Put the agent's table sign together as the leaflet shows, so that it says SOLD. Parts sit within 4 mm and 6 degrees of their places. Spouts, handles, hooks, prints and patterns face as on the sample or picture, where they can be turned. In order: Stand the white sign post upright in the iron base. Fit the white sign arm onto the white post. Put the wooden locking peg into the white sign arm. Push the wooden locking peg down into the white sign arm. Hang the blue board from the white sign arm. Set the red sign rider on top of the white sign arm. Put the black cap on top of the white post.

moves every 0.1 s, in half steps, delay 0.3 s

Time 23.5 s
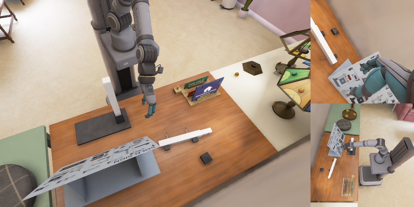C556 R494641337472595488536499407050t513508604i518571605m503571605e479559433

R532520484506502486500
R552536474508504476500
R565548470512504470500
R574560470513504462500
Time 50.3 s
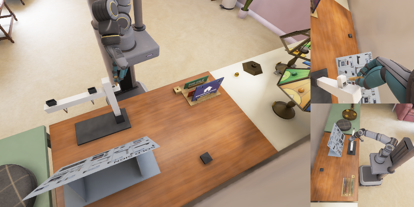C556 R465612354464591482568512427005t513531605i518549606m503548606e471551456

R499500498
hold
hold
hold
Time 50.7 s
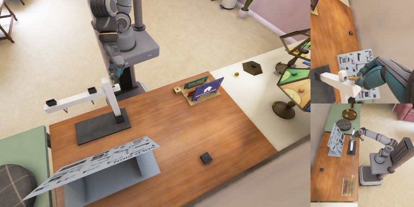C556 R463611355461591484565515426005t513530604i518549605m504548606e474552456

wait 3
R497508499497500495500
R496514500493498490500
R491520500489498487500
R489522501489498487500
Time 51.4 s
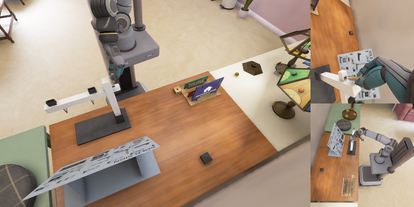C556 R462612355461591484566515426005t513530604i518549605m504548605e473552456

R491522500493500490500
R496522500
R499520498
R500518500
